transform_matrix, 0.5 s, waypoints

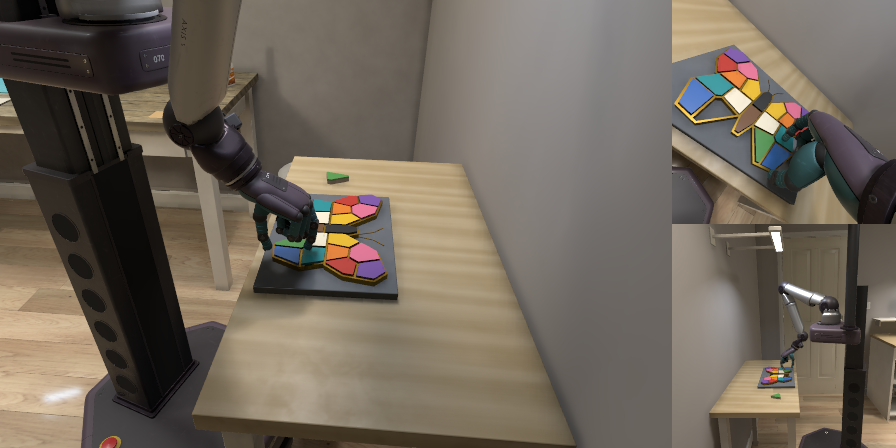R 338 -19 48, 0 1 -100, 91 40 0, 33, tips 15 13 125, 16 77 125, 7 44 64, -10 41 57, -22 41 52. Base. Camera 614 -515 444, -31 78 -54, 93 38 2
matrix: -0.403 0.915 -0.002 0.338 0.915 0.403 0.006 -0.019 0.006 0.001 -1.000 0.048; gripper: 0.033; thumb: 0.015 0.013 0.125; index: 0.016 0.077 0.125; middle: 0.007 0.044 0.064; ring: -0.010 0.041 0.057; little: -0.022 0.041 0.052
base: 0.000 0.000 0.000

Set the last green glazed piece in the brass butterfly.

matrix: 0.183 0.983 0.003 0.362 0.983 -0.183 0.000 0.120 0.000 0.003 -1.000 0.071; gripper: 0.034; index: 0.015 0.080 0.125; middle: 0.006 0.044 0.074; ring: -0.010 0.040 0.065; little: -0.021 0.039 0.059
